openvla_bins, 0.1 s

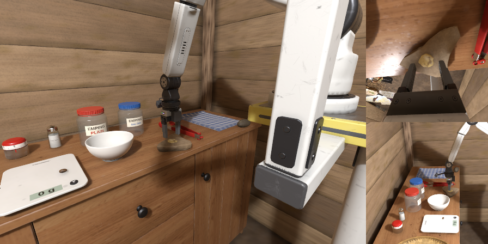R -43 41 671, 0 96 29, 76 -19 62, 48. Camera 287, -1 -96 -29

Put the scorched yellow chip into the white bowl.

128 128 128 128 128 128 180
